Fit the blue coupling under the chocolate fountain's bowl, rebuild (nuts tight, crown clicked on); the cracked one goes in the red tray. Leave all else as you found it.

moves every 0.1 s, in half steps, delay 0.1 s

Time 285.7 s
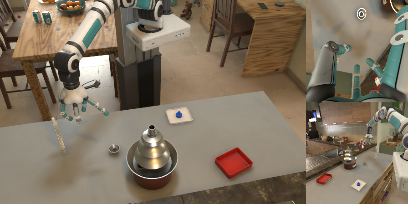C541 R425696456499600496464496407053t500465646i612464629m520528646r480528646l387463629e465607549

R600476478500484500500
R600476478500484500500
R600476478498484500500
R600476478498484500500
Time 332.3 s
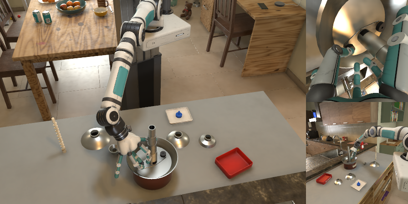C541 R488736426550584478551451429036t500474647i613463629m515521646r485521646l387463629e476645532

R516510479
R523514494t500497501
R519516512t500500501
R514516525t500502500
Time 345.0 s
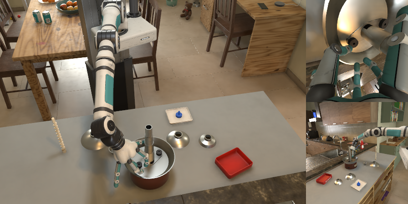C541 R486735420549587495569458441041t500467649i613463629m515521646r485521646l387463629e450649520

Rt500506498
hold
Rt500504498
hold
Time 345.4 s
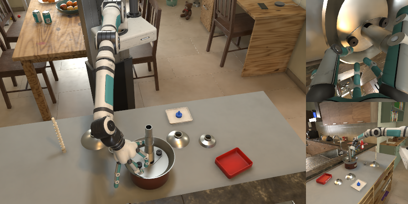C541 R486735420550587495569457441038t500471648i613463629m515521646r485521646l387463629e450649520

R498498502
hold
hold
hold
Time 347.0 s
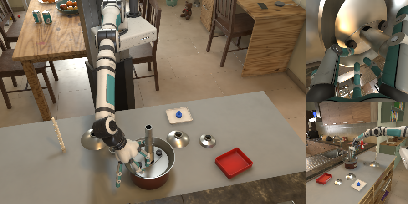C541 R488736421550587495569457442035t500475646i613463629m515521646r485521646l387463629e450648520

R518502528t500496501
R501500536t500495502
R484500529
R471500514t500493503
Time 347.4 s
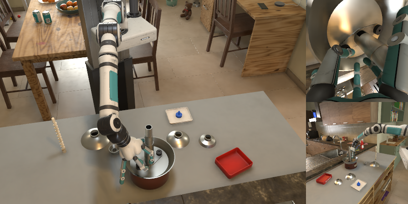C541 R490737426550587495569457442034t500477645i613463629m515521646r485521646l387463629e452640521

R472500494t500492503
R480500476
R498500472
R516502477t500493502
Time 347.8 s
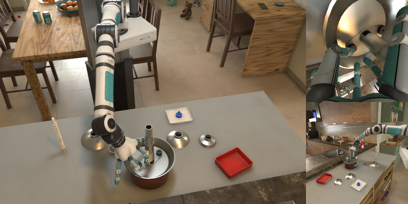C541 R486736424550587495569457442036t500475646i613463629m515521646r485521646l387463629e450642521

R527504492
R529508508
R520508524t500497502
R503506532
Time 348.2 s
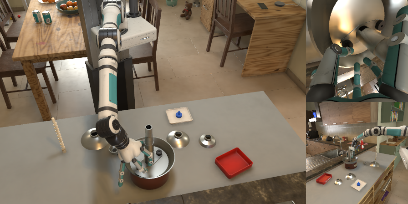C541 R490736422549587495569457442036t500473646i613463629m515521646r485521646l387463629e452646521

R486504529
R473502516
R470502496t500492503
R478500478t500492503
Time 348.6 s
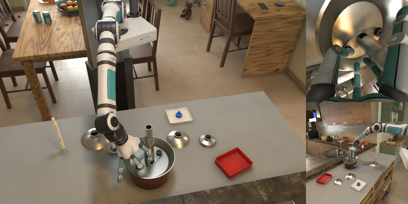C541 R487736426550587495569457442035t500476646i613463629m515521646r485521646l387463629e451638522

R498502472t500492503
R518504475
R527506492
R529508508
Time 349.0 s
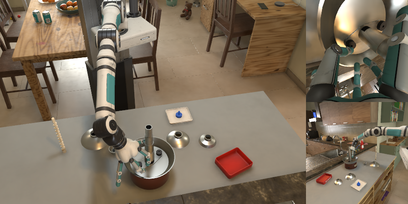C541 R488736421549587496569458442037t500472647i613463629m515521646r485521646l387463629e451648520

R520510524
R503508534t500496501
R482504529
R469500514
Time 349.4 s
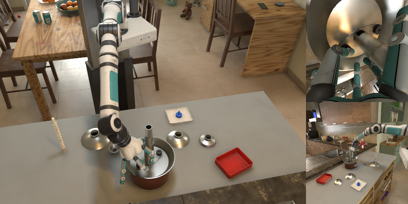C541 R491737425549587495569457442035t500476646i613463629m515521646r485521646l387463629e452641521

R468500493t500491503
R478500476
R492494469t500493503
R502488470
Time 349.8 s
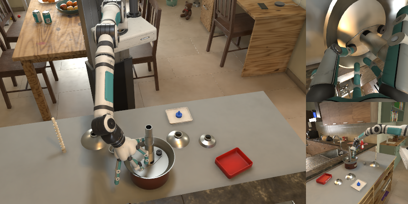C541 R485736423550587495569457442037t500472647i613463629m515521646r485521646l387463629e450642521

R503490482
Rt500504499
Rt500506498
hold
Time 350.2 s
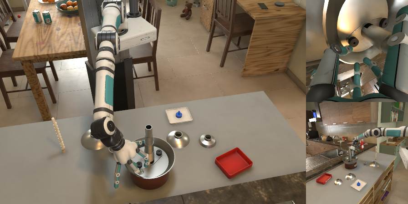C541 R486735420550587495569457442039t500470648i613463629m515521646r485521646l387463629e450650520

R502496504t500504498m500499500r501499500
R501496508501502508500t500504498l501500501
R499496514505504516500t500507497i498501502m498496498r503496498l504501504
R498496520508506523500t500501500i500500499m500501500r500501500l500500501
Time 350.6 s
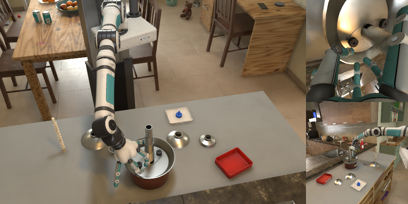C541 R486735420546589496570461441034t500476646i613463629m515521646r485520646l387463629e450648520

R498498524512506525500t500502499i499500501m498498499r501498499l501500501
R500504524512506527500t500503499i497501503m497497499r502497499l502501502
R498510524510506529500t500506497i494502505m496495498r504495498l506502505
R500514520508506525500t500497502i501500499m501501502r499502502l498500498
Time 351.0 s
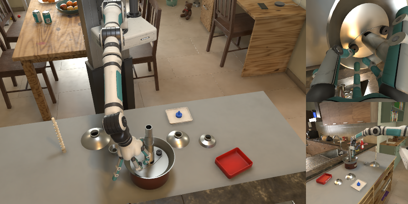C541 R485736425529596502573479435027t500479644i611464631m513518645r487518645l390464631e455646521

R499518516507504519500r498503502
R499524512505502510500t500494503m503504502l495498495
R500524506
R498516504m501501500
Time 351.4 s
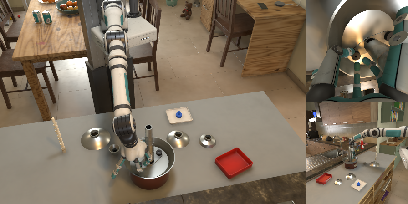C541 R485741427517598506573491432032t500476647i612464630m514520647r486520646l388464630e459650521

hold
hold
Rt500502500m499498500r501499500
Rt500505500m497496500r503496500
Rt500505500m497496500
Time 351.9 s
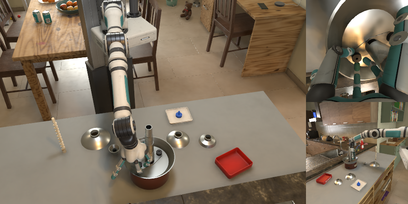C541 R485742427518598506573491432032t500476647i612464629m514520647r486519647l387463629e459652521

Rt500505500m497496500r503496500
Rt500502499m499499499r500499499
Rt500505497i498501502m498497498r502497498l503501503
Rt500507495i494502505m497496496r503495496l506502505
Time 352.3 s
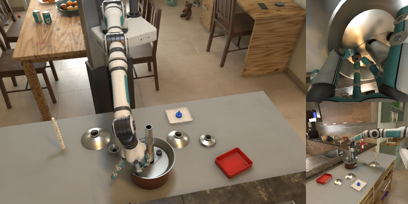C541 R485742427518598506573491432025t500479647i612464629m512516647r488516647l387463629e459652521

Rm497496497
Rt500507497i494502505m497496498r504495498l506502505
R500494502498494500500i494502505r503496498l506502505
R500492502500488500500i494502505l506502505
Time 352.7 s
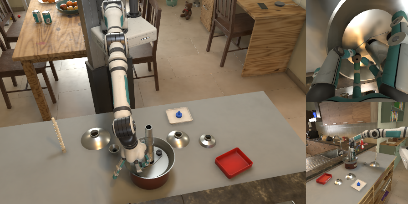C541 R485742427517598506573491433022t500480646i606466635m511515645r489515646l394465634e459652521

R500492502500488500500i494502504l506502504
R500494504500490500500t500508496i494502504l506502504
Ri493502504m497496498r503495497l506502504
Rt500509496i493502504l507502504
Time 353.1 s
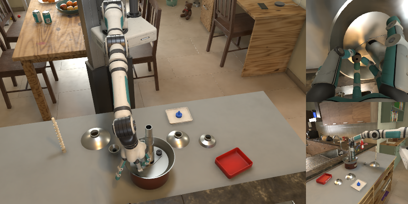C541 R485741427517598507579491439022t500480646i599468640m511515646r489515646l401468640e459655521

R500496504t500508496i494502503r504495497l507502504
Ri495502503l506502503
Ri495501502l505502503
R498490506500508500500
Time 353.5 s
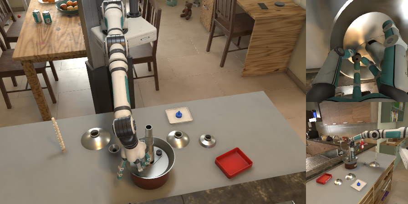C541 R485741427517598507579491439022t500480646i592470644m511515646r489515646l408470644e459655521

R495484510500516500500
R493488513498526500500
R493496517498532502500
R493500517500534502500
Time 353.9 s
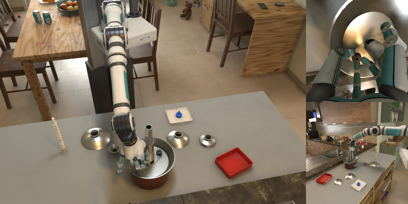C541 R484739429518598504569491428022t500481646i589471645m511515646r489516646l411471645e458645521

R493502517500536502500
R493502517500536502500
R495500518500534500500
R495500518502534500500
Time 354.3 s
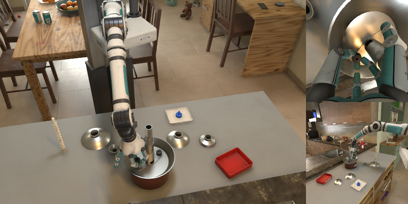C541 R482740432517599499547491412022t500481646i589471645m511515646r489516646l411471646e458634523

R495500518502536502500
R499500518500536502500m498495497r503494497
R501500518500536502500
R499500518500534502500
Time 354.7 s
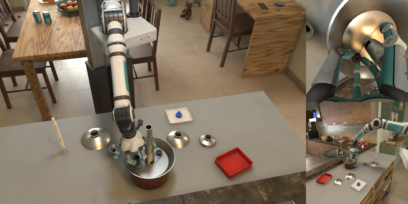C541 R482740435515599496525492404022t500481646i589471645m511515646r489516646l411471646e458627525

R499502518500532500500
R501502514500528500500
R501504512502522500500
R499510508500512500500
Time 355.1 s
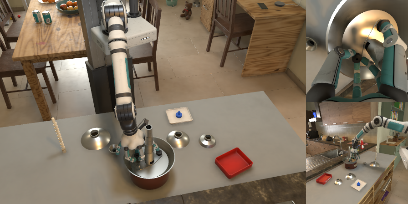C541 R482741438513599493501492400022t500481646i589471645m511515645r489515646l411471646e459623527

R500516504500504500500
hold
R500504502t500507497m498496499r503495498
Rr503495497
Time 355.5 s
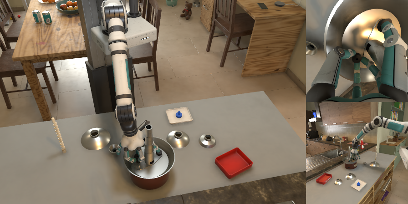C541 R482743439514599493495493400022t500481646i590471644m511515645r489515646l411471646e459624526

Rt500508496m498495498r504494497
Rt500506497m498496498r503495497
Rt500502499i499500500m499499499r501499499
Rt500499500i501500500m500501500r499500500
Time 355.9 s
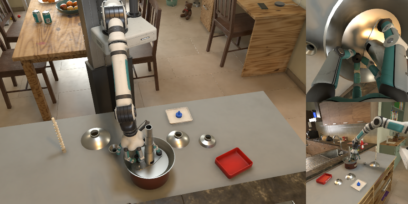C541 R482744439514599493495493400022t500481646i590470644m511515646r489516646l411471646e459624526

Ri501500500r499501500
Rt500499500i500500501m501501500
Ri499500500r499501500
Rt500497500m502503500r498503500
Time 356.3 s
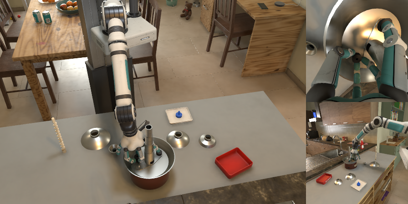C541 R482744439514599493495493400026t500479647i591470644m512517646r488517646l411471646e459624526

Rt500496500m502503500
hold
hold
hold
hold
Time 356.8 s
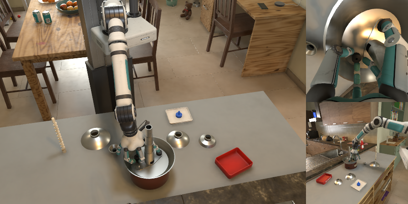C541 R482744439514599493495493400033t500475647i590470644m514519646r486520646l411471646e459624526

R500472504
R500442504
R500412502498500502500i506498497m501501500l493498496
R500398502i514496493r499501500l487496492
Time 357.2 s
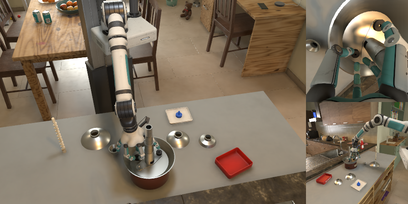C541 R482738439513599493495493400033t500475647i590470644m514520646r486520646l411471646e459620528

R500390502i514496492l487496492
R500392502i514496490l487496491
R500390502i510497492l489496492
R500390502t500499500i508497493l491497493
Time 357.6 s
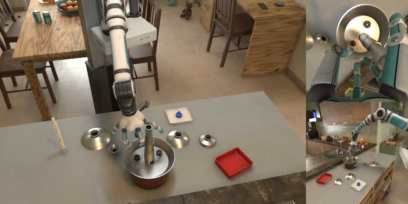C541 R482712439513599492495492400035t500475647i606466635m515520646r485520646l396466636e458608534

R502392502500498502500i505498496l493498494
R508396503496496504500
R524418504485488507500
R538444503479482512500
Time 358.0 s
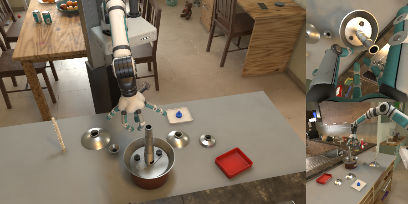C541 R484690439511599489498489401035t500474647i613463629m515520646r485521646l388464630e458599540

R546474506477478516500
R548494504474478518500
R548506504474478518500
R546514504474478518500
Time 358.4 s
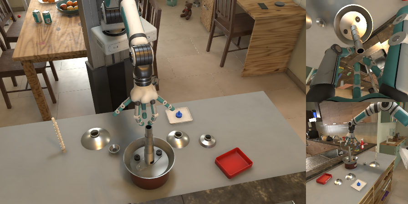C541 R494685438502596473516473405035t500474647i612463629m515521646r485521646l387464629e463592547

R544524503476480520500
R544536503478480520500
R538552503480482519500
R528566504485488515500
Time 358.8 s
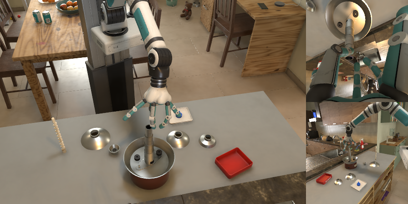C541 R503692438493590457536462415035t500474647i612463630m515521646r485521646l387464629e470592550

R516568503491494507500
R506568502496496504500
R498566502
R496564502
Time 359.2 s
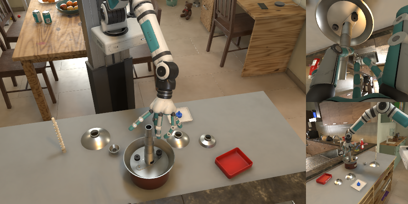C541 R507705438490587451542459419035t500474647i612463630m515520646r485521646l387464629e475597547

R496564502
R498564502
R498564502
R498562502
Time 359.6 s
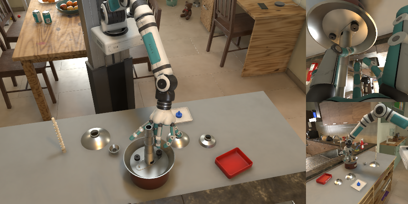C541 R507722438490587451542459419035t500474647i612463630m515520646r485521646l387464629e477604543

R498560502
R498552500
R498530502
hold
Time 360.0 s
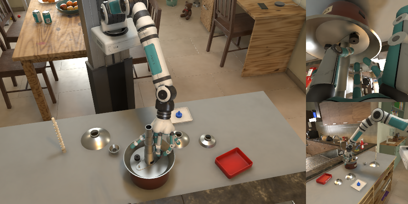C541 R507734438490587451542459419035t500474647i612463630m515520646r485521646l387464629e479612538

hold
hold
hold
R498498500
R498504504
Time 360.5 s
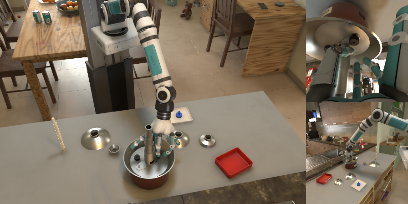C541 R507734438490587451542459419035t500474647i612463630m515520646r485521646l387464629e479612538

R499512512500502500500
R501514508
R503512490
R509510485
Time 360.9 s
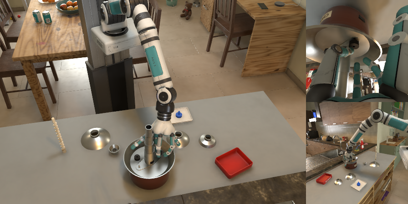C541 R507737439489587451542459419035t500474647i612463630m515520646r485521646l387464629e480613538

R523506494
R527506508
R520506524
R500504530
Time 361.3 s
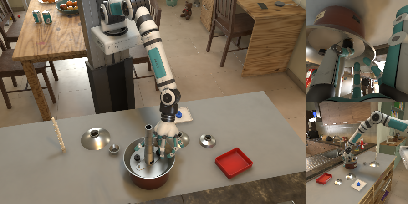C541 R511738439489587451542460419034t500476645i612463630m515520646r485521646l387464629e482616537

R480500528t500496502
R467498513500500498500t500494503
R464498493t500493503
R478500478t500492503
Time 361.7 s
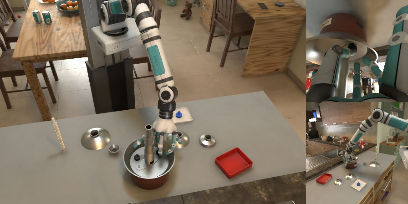C541 R508738443490587451542459419033t500478645i612463630m515520646r485521646l387464629e481613539

R496502470
R512502475t500493503
R525506486
R528510502
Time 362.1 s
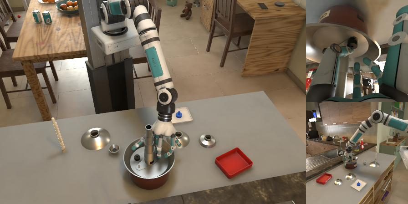C541 R508737438489587452542460418037t500471647i612463630m515520646r485521646l387464629e480615537

R521512520t500499501
R506512529
R486508527
R471502514t500493503
